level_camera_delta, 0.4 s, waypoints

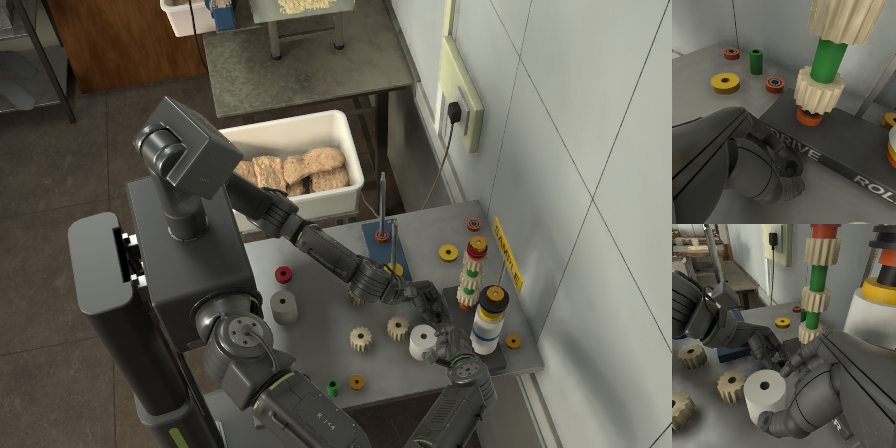R 139 1375 688, -54 77 34, 52 -1 85, 27, tips 13 12 104, 13 66 105, 5 37 62, -8 34 55, -18 32 50. L 162 1460 803, 51 72 -47, -50 -19 -84, 11, tips 13 -23 105, 13 -56 106, 5 -36 63, -8 -34 56, -18 -33 50. Base. Camera 1476, -3 81 59, 100 4 0

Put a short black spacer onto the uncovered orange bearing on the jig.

R500500500500500500501t500499500i500500500m500500500r500500500l500500500 L494482500500505500489t501486495i502513495m500500497r500500497l501500498
